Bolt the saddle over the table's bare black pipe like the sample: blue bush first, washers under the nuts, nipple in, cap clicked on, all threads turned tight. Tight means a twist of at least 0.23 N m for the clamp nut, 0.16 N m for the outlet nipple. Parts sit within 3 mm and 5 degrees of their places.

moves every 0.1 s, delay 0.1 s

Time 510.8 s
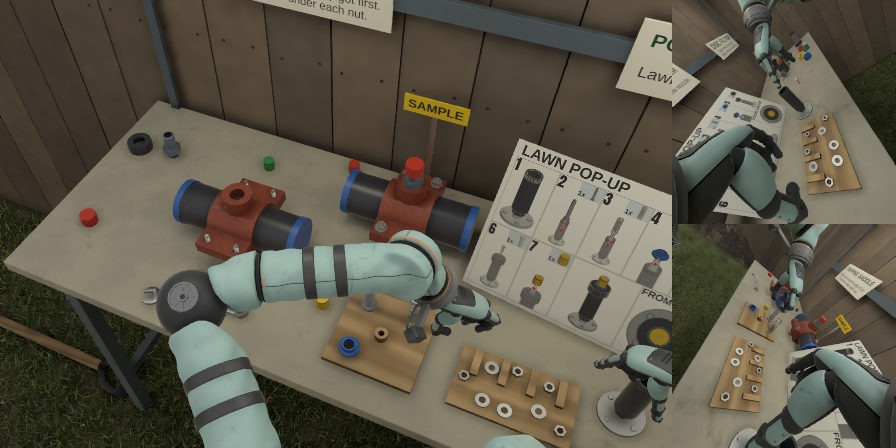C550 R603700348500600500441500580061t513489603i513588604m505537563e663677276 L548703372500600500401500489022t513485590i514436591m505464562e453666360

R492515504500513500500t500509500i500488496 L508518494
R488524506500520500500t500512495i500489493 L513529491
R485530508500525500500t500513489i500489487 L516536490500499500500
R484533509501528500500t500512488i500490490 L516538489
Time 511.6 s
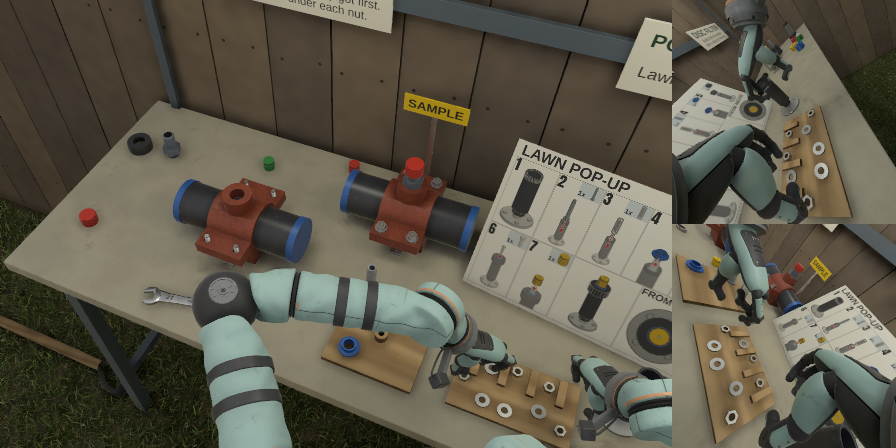C550 R592723355500600499502501600027t513512592i513565592m505537562e654681293 L560729366500600500401500488022t513485590i514436591m505464562e464678368

R487525506501521500500t501512495i502489496m500500499 L509519494500499500500
R489521505500518500500t500498500i499504502m500500501 L506513495
R492517504500516500500
R494511502501511500500 L500499498
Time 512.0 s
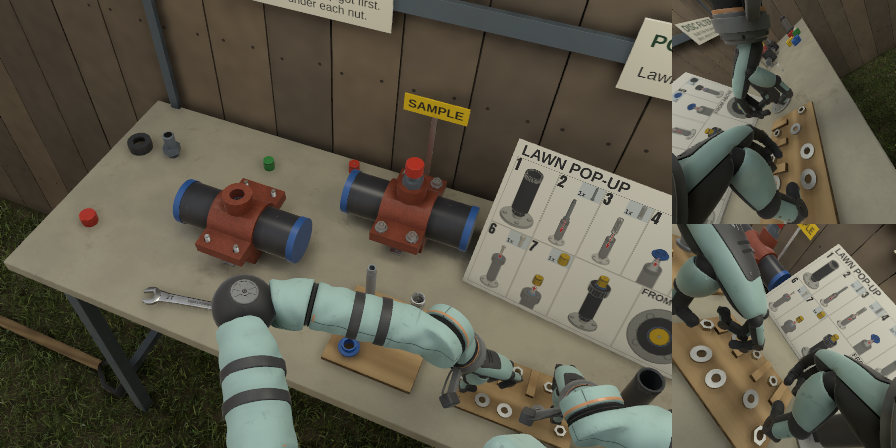C550 R587735358500600500532500595016t514520590i514559591m505537562e645683303 L563737364500600500401500487022t513485590i514436591m505464562e467682369

R497504500i500502500
hold
hold
L500499499
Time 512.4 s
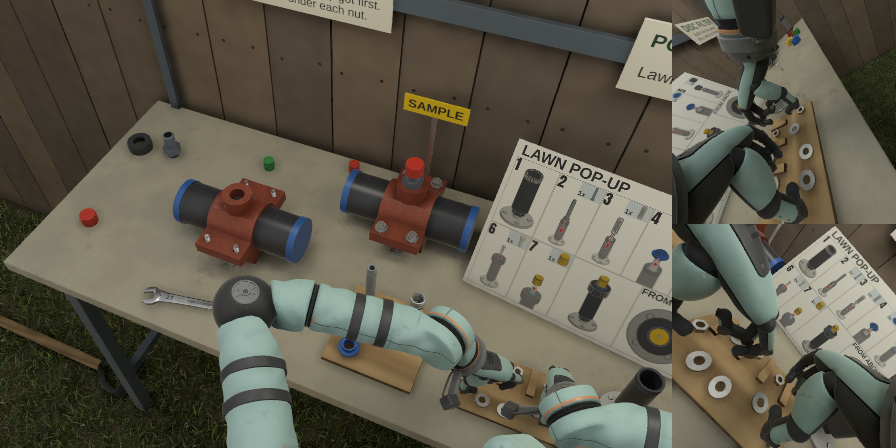C550 R586737359500600500539500592021t513516591i514563592m505537562e644683305 L563737364500600500401500487022t513485590i514436591m505464562e467681369

hold
hold
hold
R499506499 L500506499
R499514499 L500513499
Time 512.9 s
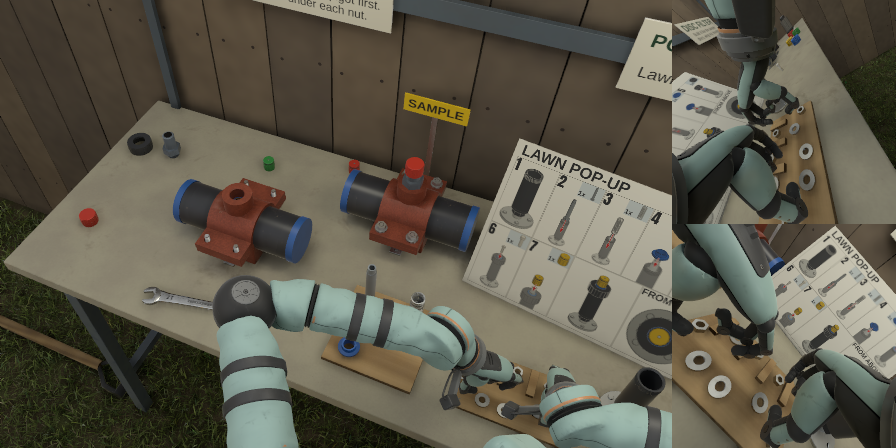C550 R586737359500600500539499592021t513516591i514563592m505537562e644683305 L563737364500600500401500487022t513485590i514436591m505464562e467682369

R499515499 L500515499
R500513499 L500514499
R500512499499500500500 L499512499
R499510499 L499510499
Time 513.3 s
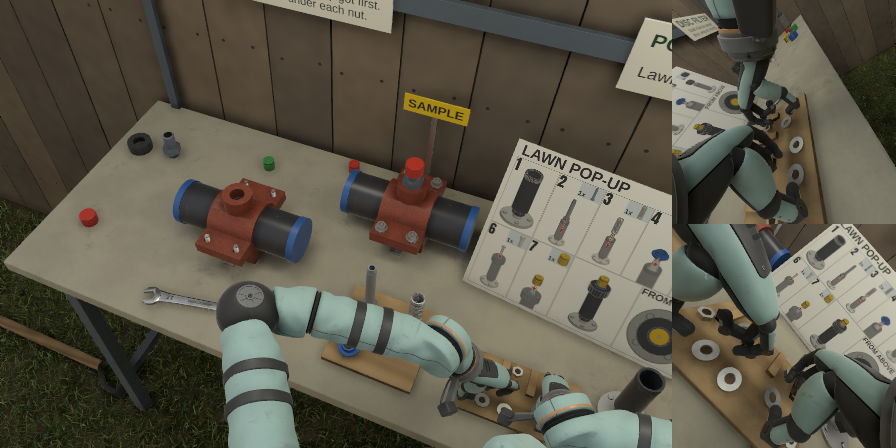C550 R586745359500600500539500592021t513516591i514563592m505537562e644689305 L563745364500600500401500487022t513485590i514436591m505464562e468687369

R499508498 L500508499
R500506499 L500506498
L500503498
hold
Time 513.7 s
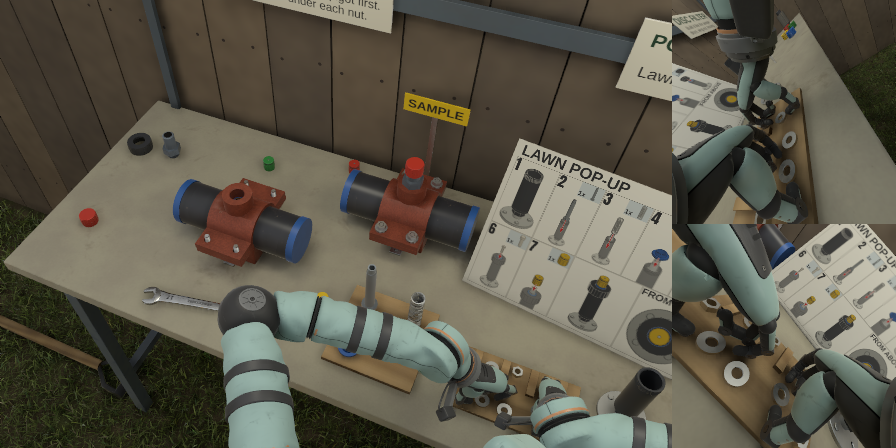C550 R586748359500600500539500592021t513516591i514562591m505537562e643691305 L563748364500600500401500487022t513485590i514437591m505464562e468689369

R500501499 Li500500501
Rt500499500i499501501 Lt500497500i500503500m500500499
Ri499502501 Lt501494499i501506499m500500497
Lt501492499i501507499
Lm500500497
